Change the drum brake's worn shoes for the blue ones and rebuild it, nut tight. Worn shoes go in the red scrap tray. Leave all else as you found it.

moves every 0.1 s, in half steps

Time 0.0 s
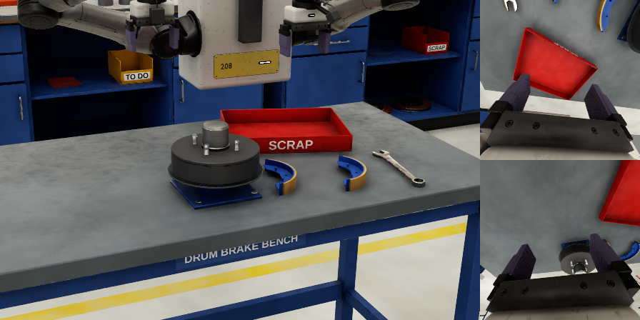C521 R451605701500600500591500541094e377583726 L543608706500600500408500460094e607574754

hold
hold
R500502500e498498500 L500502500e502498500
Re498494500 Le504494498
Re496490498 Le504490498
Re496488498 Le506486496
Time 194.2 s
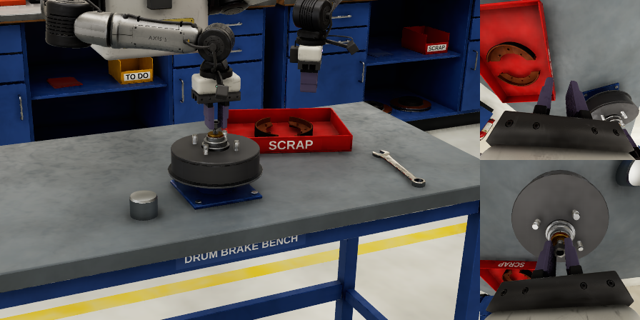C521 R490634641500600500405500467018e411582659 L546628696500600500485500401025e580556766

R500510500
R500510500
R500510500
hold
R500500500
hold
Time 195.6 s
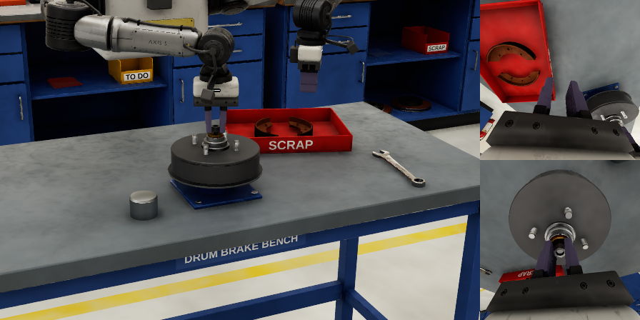C521 R490636641500600500400500505018e411583659 L545628696500600500485500401025e580556766

R502500500500616500500
R502500500500618500500e502490502
R502500500500620500500 Le500502502
R502500500500620500500
R502500500500620500500
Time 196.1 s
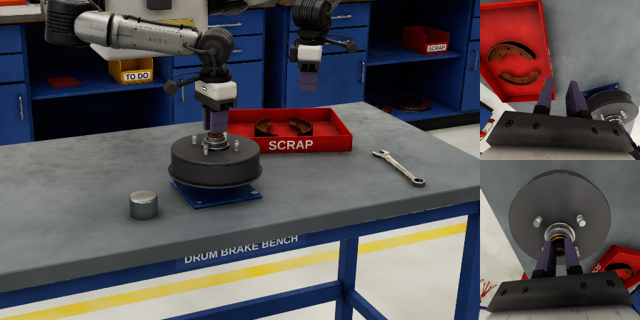C521 R490636641500600500457500590018e411580659 L545627696500600500485500401025e580556766

R502500500500618500500
R502500500500618500500
R502500500500620500500
R502500498500620500500e502490502
R502500498500620500500
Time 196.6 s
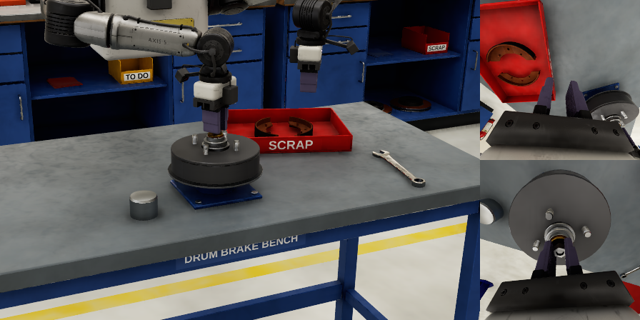C521 R490636642500600500560500580018e411580659 L545628696500600500485500401025e580557766

R502500498500620500500
R502500498500620500500
R502500498500620500500e506494500
R502500498500620500500
R502500498500618500500e502488502
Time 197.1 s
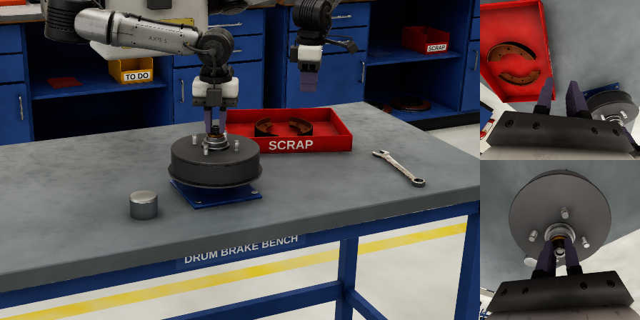C521 R490636642500600500599500483018e411579659 L545627696500600500485500401025e580556766

R502500498500618500500
R500500498500616500500
R500500498500608500500e502494500
R500500498500586500500
R500500498500562500500
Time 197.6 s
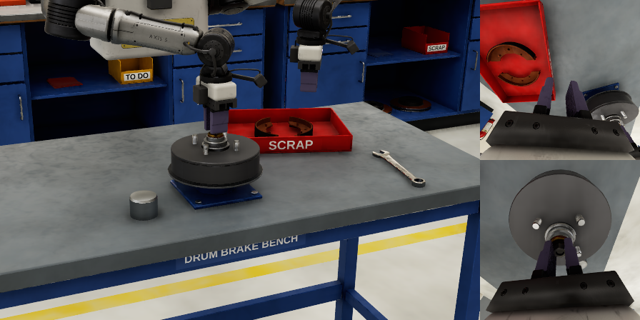C521 R490636642500600500547500412018e412577659 L546627696500600500485500401025e580556766

R500500498500532500500
R500500498500510500500
R500500498500502500500
hold
hold
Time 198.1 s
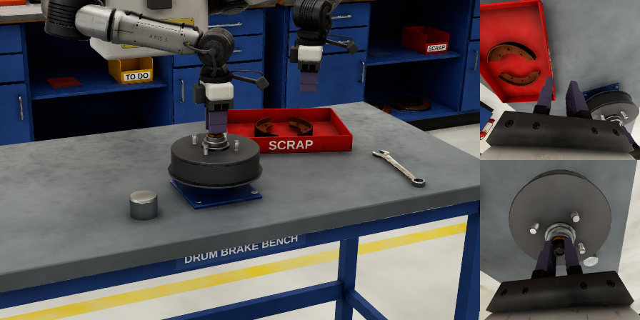C521 R491636642500600500528500404018e412577659 L546628696500600500485500401025e580556766

R500500498500500500511
hold
hold
hold
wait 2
R500500502500494500500
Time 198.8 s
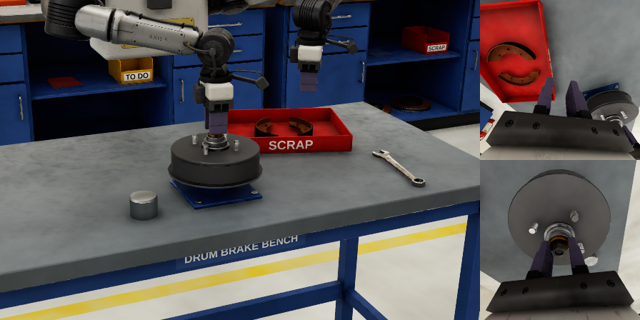C521 R490636641500600500527500404029e412577659 L546628696500600500485500401025e580556766

R500500500500470500500
R500500500500442500500e502500500
R500500500500414500500
R500500500500394500500
R500500500500384500500e498504500
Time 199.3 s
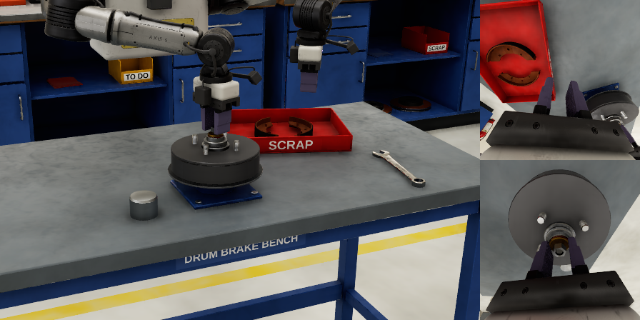C521 R491636641500600500569500428029e411578659 L546628696500600500485500401025e580556766

R500500500500380500500
R500498500500380500500
R500500500500380500500e502508498
R500502500500380500500
R500500500500380500500e498502500
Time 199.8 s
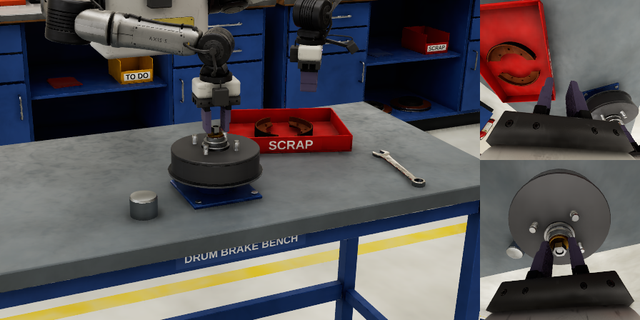C521 R491635641500600500592500538029e411580659 L546627696500600500485500401025e580555765

R498502500500378500500
R500498502500380500500
R500500500500380500500e500502500
R500500500500380500500
R500498500500378500500
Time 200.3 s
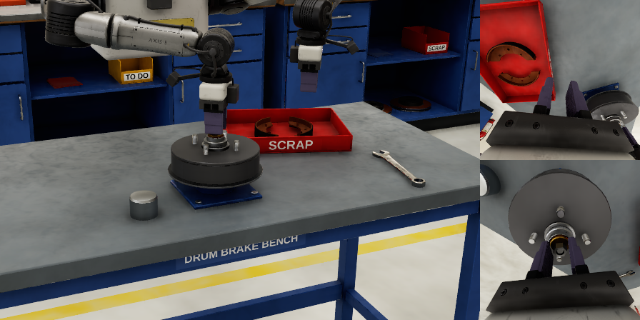C521 R490636641500600500507500600029e411581659 L546627696500600500485500401025e580556766

R500502500500380500500e502504500
R500500500500380500500
R500500500500380500500
R500500500500380500500e498504500
R500500500500380500500
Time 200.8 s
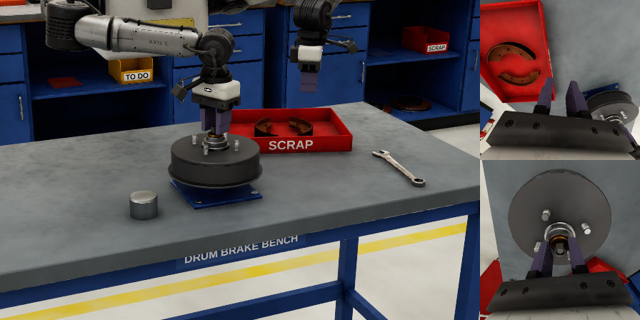C521 R490636642500600500420500561029e411583659 L546628696500600500485500401025e580556766

R500500500500380498500e496498500
R500500500500380498500 Le500500500
R500500500500384500500
R500498500500392500500
R500504500500412500500
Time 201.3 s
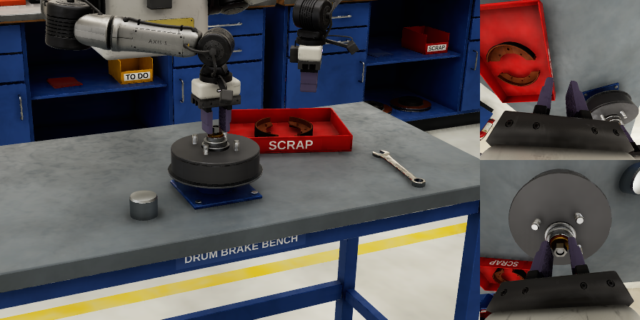C521 R490636642500600500409500459029e411583659 L546627696500600500485500401025e580556766

R500500502500438500471
R500500500500468500500
hold
hold
hold
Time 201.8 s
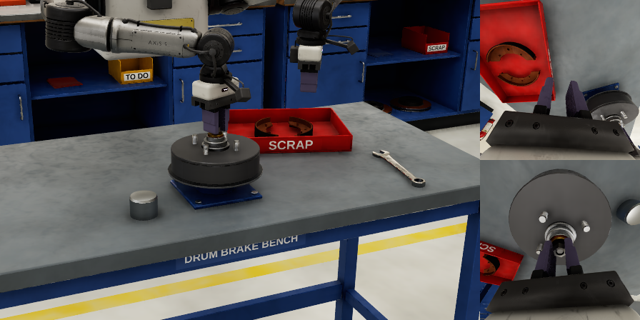C521 R490636642500600500431500428019e411584659 L546628696500600500485500401025e580556766

hold
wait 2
R500500502500528500500
R500500502500560500500
R500500502500588500500e502496500
R500500502500606500500
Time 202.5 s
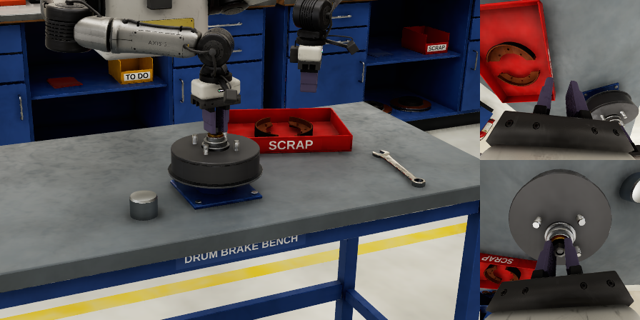C521 R490636642500600500409500459018e411583659 L546627696500600500485500401025e580556766

R500500502500616500500e504496500
R500500502500620500500
R500500502500620500500e504494500
R500500502500620500500
R500500502500620500500e504494500
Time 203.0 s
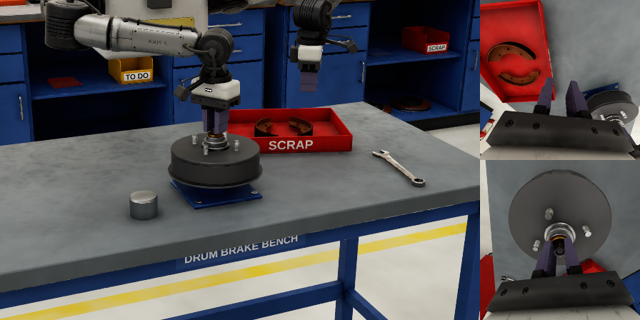C521 R490636642500600500415500553018e411583659 L546627696500600500485500401025e580556766

R500500502500620500500
R500500502502620500500e502492502
R500500502502620500500
R500500500500620500500
R502500500500620500500e504496500
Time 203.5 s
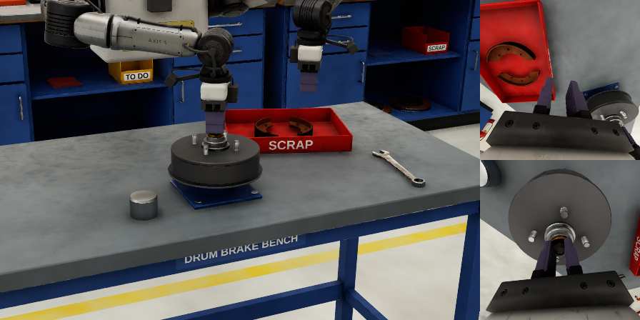C521 R490636642500600500519500598018e411581659 L546627696500600500485500401025e580557766

R502500500500620500500
R502500500500622500500e502488502
R500500500500620500500
R500500500500620500500
R500500500500620500500e500494500
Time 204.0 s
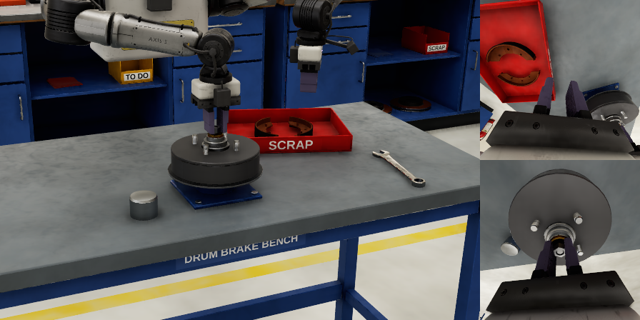C521 R490636642500600500596500528018e411580659 L546628696500600500485500401025e580557766

R500500500500620500500
R500500500500620500500e504492500
R500500500500620500500
R500500500500616500500e502488502
R500500500500608500500
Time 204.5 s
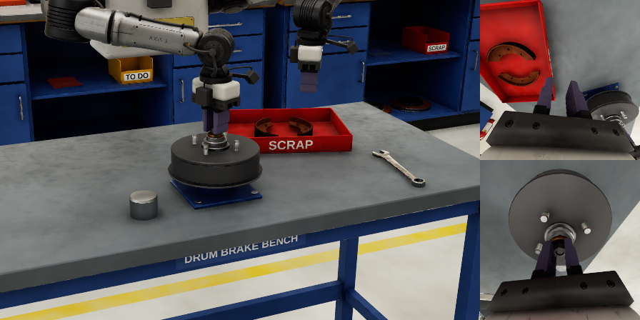C521 R490636642500600500569500428018e412578659 L546628696500600500485500401025e580556765

R500500500500586500500
R500500500500562500500
R500500500500534500500
hold
hold
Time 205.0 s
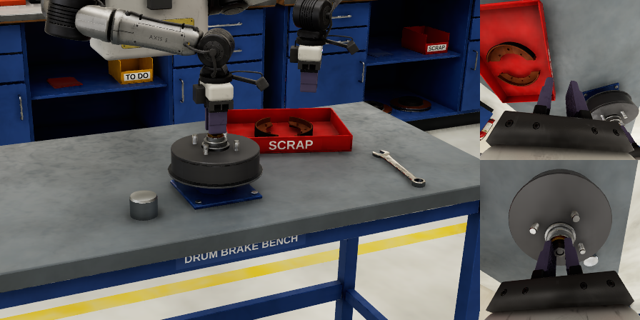C521 R490636642500600500528500404018e412577659 L546628696500600500485500401025e580556766

R500500500500498500511
hold
R500500500500500500500
hold
hold
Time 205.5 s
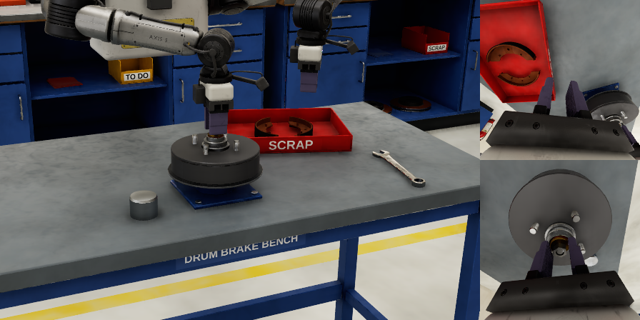C521 R490636642500600500528500404029e412577659 L546628696500600500485500401025e580556766

hold
R500500500500496500500
R500500500500472500500
R500500500500442500500e500500500
R500500500500414500500
R500500500500394500500
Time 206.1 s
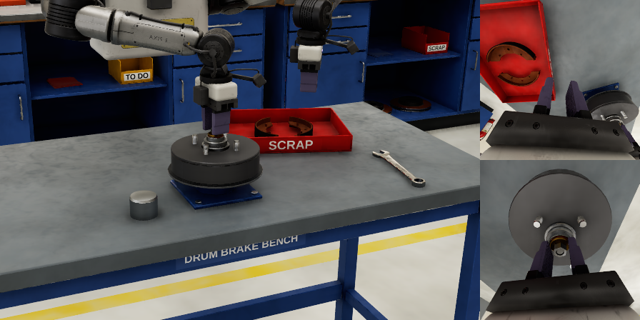C521 R490636642500600500562500421029e412578659 L546628696500600500485500401025e580556766

R500502500500384500500e498504500
R500500500500380500500
R500498500500378500500
R500500500500378500500e498510498
R500500500500380500500
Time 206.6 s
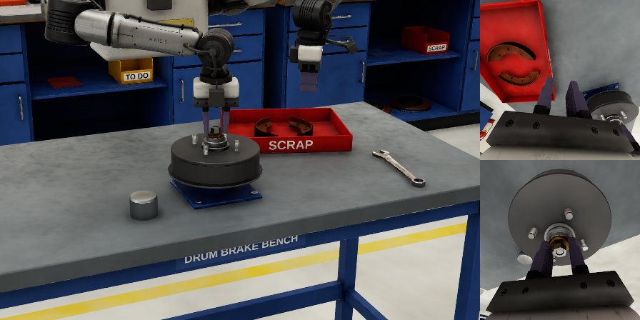C521 R490636642500600500600500507029e411580659 L546628696500600500485500401025e580556766

R500500500500380500500e500500500
R500502500500380500500
R500500500500380500500
R500500500500380500500e498504500
R500500500500380500500
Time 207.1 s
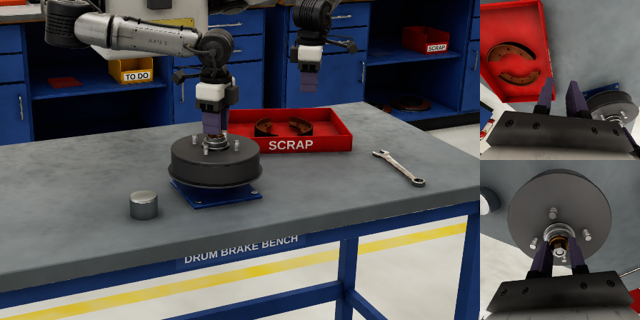C521 R490636642500600500539500592029e411581659 L546628696500600500485500401025e580556766

R500498500500380500500
R500500500500380500500e500502500
R500500500500380500500
R500500500500378500500
R500500500500380500500e500502500
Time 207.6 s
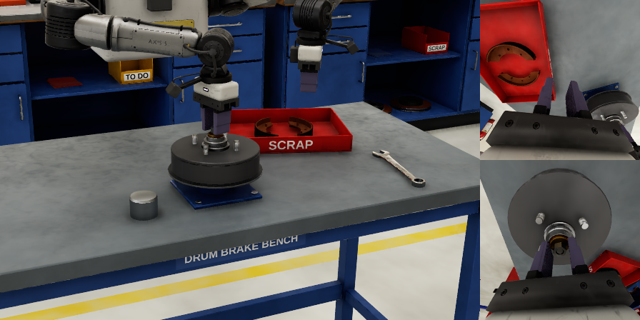C521 R490636642500600500428500569029e411583659 L546628696500600500485500401025e580557766

R500500500500380500500
R500500500500380500500
R500502500500380500500e498502500
R500500500500384500500
R500500500500392500500
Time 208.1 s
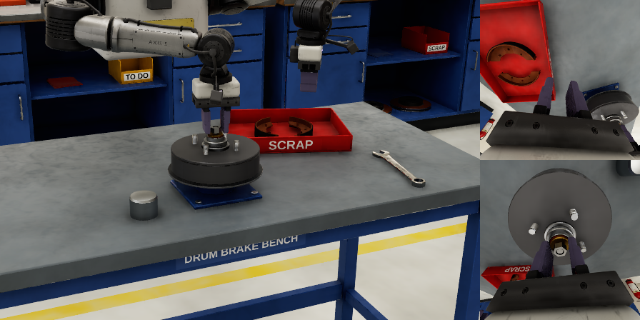C521 R490636642500600500402500478029e411583659 L546627696500600500485500401025e580556766

R500502500500412500500
R500500500500438500471
R500498500500468500500e502496500
hold
hold
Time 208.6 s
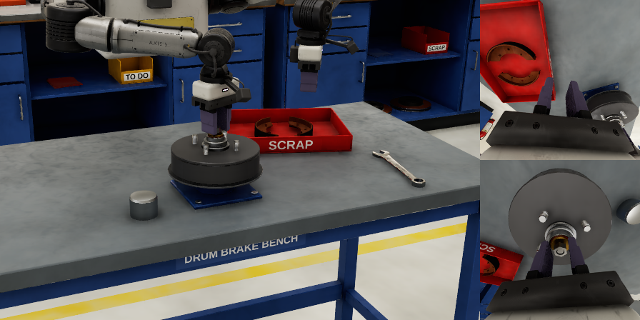C521 R490636642500600500431500428029e411584659 L546627696500600500485500401025e580556765

hold
hold
hold
hold
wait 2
R500500500500528498500
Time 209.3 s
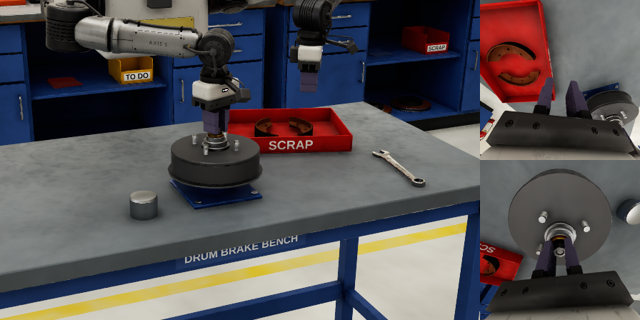C521 R490636642500600500429500429018e411584659 L546628696500600500485500401025e580556765

R500500500500560500500
R500500500500588500500e500494500 Le498500500
R500500502500606500500
R500500502500616500500
R500500502500620500500e500498500
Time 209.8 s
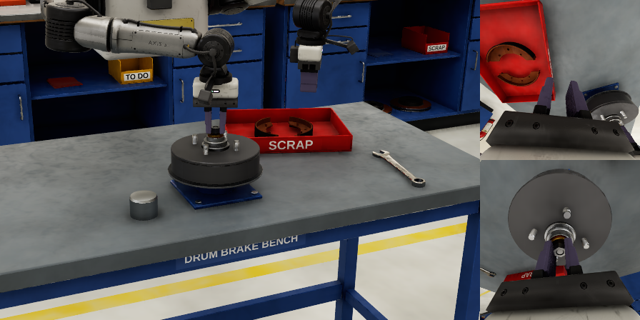C521 R490636642500600500400500500018e411584659 L546627696500600500485500401025e580556766

R500500502500620500500
R500500502500620500500e504494500
R500500502500620500500
R500500502500620500500e504494500
R500500500500620500500
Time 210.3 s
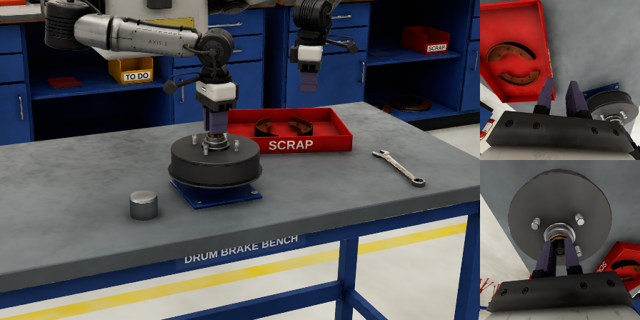C521 R490636642500600500455500589018e411582659 L546628696500600500485500401025e580556766

R500500500500620500500e504494500
R500500500500620500500 Le502506502
R500500500500620500500e502494500
R500500500500620500500
R500500500500620500500e502490502
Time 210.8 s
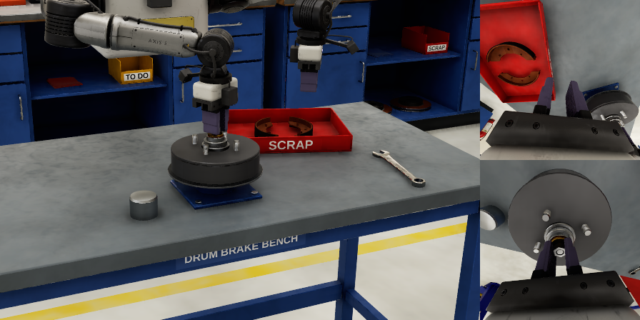C521 R490636642500600500559500581018e411581659 L546627696500600500485500401025e580556765

R500500500500620500500 Le500506502
R500500500500622500500
R500500500500620500500
R500500500500620500500
R500500500500620500500e502498500
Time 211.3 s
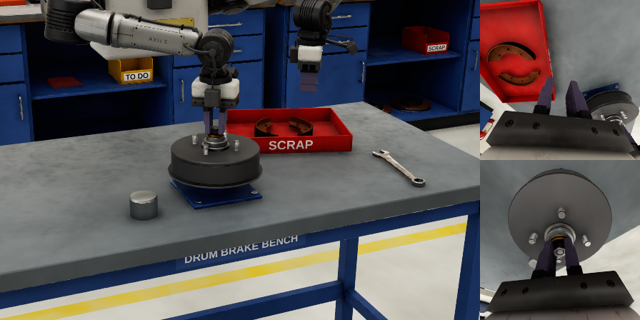C521 R490636642500600500597500474018e411579659 L546628696500600500485500401025e580556766

R500500500500620500500
R500500500500618500500e500488502
R500500500500608500500
R500500500500586500500
R500500500500562500500
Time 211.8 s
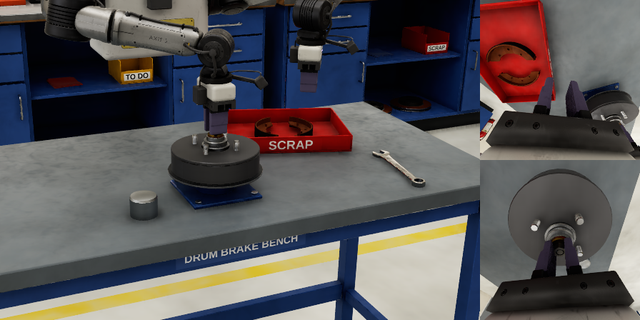C521 R490636642500600500537500407018e412578659 L546628696500600500485500401025e580557766

R500500500500532500500
R500500500500510500500
hold
hold
R500500500500500500511
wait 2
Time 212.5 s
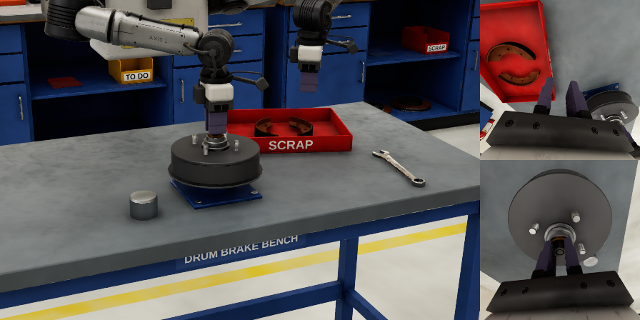C521 R490636642500600500528500404020e412578659 L546628696500600500485500401025e580556766

hold
hold
hold
R500500500500486500500
R500500500500458500500e500500500
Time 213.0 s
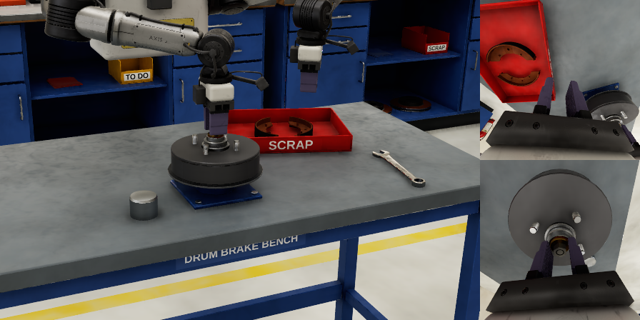C521 R490636642500600500535500406029e412578659 L546628696500600500485500401025e580557766

R500500500500428500500
R500500500500402500500e500500500
R500502500500386500500
R500500500500382500500
R500500500502380500500e496506500
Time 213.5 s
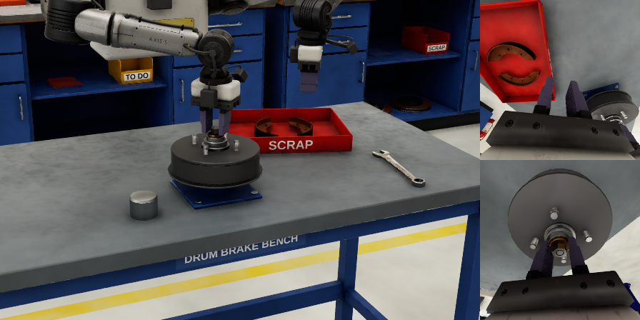C521 R490637642500600500597500474029e411579659 L546628696500600500485500401025e580557766

R500498500500380500500
R500498500500380500500
R500500500500380500500e498504500
R500502500500380500500 Le500496498
R500500500500380500500
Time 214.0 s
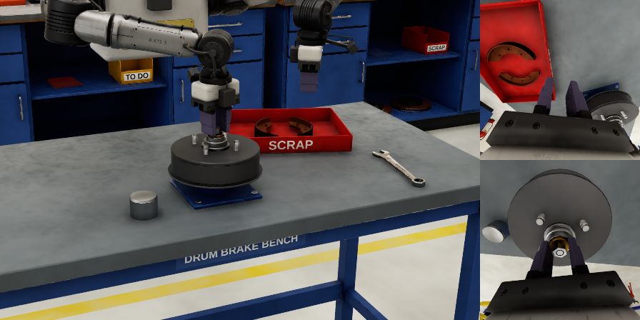C521 R490636642500600500567500574029e411580659 L546627696500600500485500401025e580557766

R500498500500380500500
R500502500500380500500
R500500500500380500500
R500500500500380500500e502502500
R500500500500380500500
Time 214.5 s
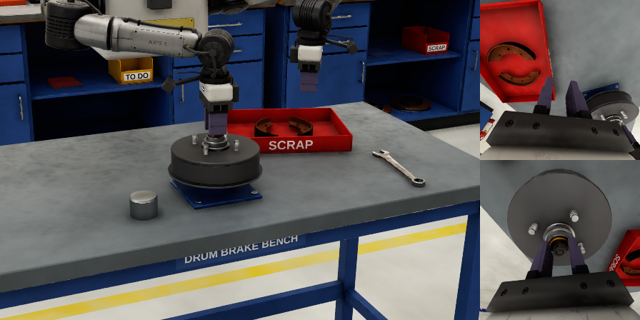C521 R490636642500600500464500593029e411582659 L546628696500600500485500401025e580556766

R500500500500378500500
R500502500500378500500e502504500
R500500500500380500500
R500498500500380500500
R500500500500380500500e500502500
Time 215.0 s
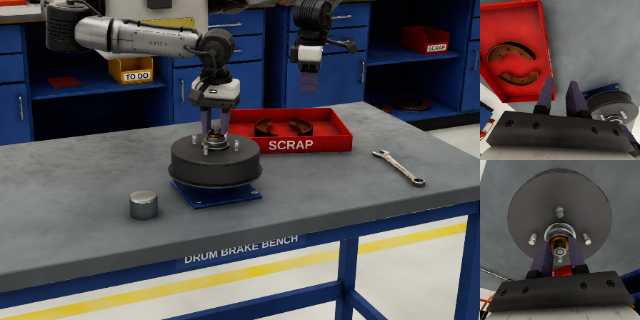C521 R490636642500600500400500510029e411584659 L546628696500600500485500401025e580556766

R500500500500382498500
R500500500500386498500e500500498
R500500500500402500500
R502500500500426500500
R500502500500454500471
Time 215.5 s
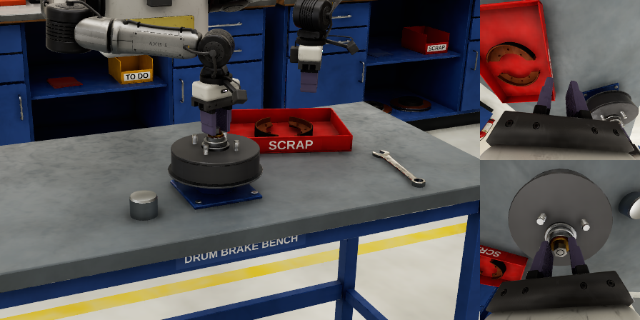C521 R491636642500600500428500431029e411584659 L546628696500600500485500401025e580555765

R498500500500480500500
hold
hold
hold
hold
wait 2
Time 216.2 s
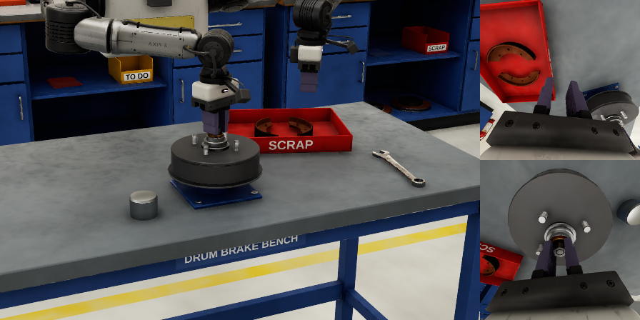C521 R490636642500600500431500428018e411584659 L546628696500600500485500401025e580555765

R500500500500528500500
R500500500500560500500
R500500500500588500500
R500500500500606500500e502494498
R500500500500616500500
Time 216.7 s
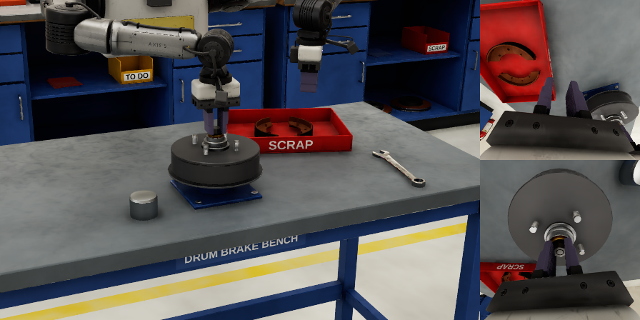C521 R490636642500600500402500478018e411584659 L546628696500600500485500401025e580555765

R500500500500620500500
R500500500500620500500
R500500500500620500500e502494498
R500500500500622500500
R500500500500620500500
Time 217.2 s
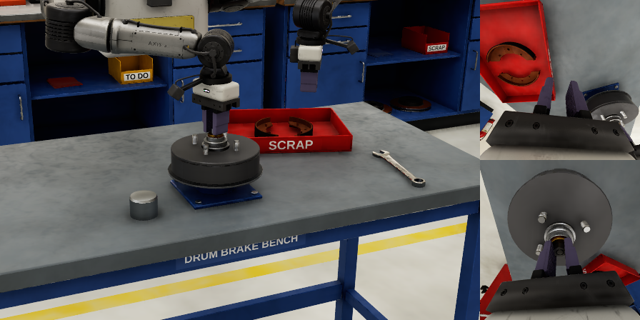C521 R490636642500600500436500577018e411584659 L546627696500600500485500401025e580555765

R500500500500620500500e502500498
R500500500500620500500
R500500500500620500500e502498498
R500500500500620500500
R500500500500620500500e502496498
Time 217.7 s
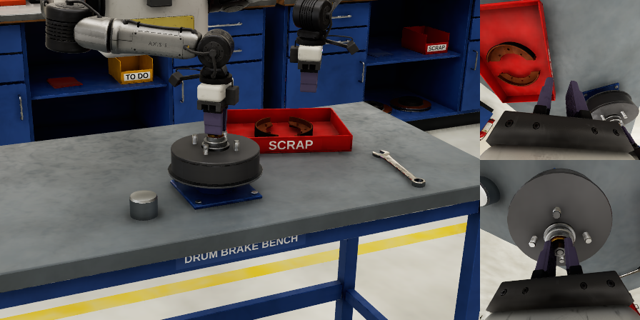C521 R490637642500600500540500592018e411584659 L546628696500600500485500401025e580555765

R500500500500620500500
R500500500500620500500e500494500
R500500500500622500500
R500500500500620500500e500494500 Le498498500
R500500502500620500500
